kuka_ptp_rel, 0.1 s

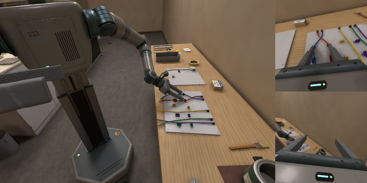R joints 47 26 -16 115 -82 66 -38, 581 -33 1333, 15 99 -7, 95 -12 28, 128. L joints -45 52 -1 125 -23 -70 -79, 328 608 832, 53 63 -57, 76 -64 0, 66. Torso joints 811. Camera 785 -9 1418, -70 41 -59, 55 83 -7

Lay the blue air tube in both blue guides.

L: PTP_REL {A1 -1.13, A2 1.05, A3 1.33, A4 1.65, A5 1.82, A6 -0.84, A7 -0.21}
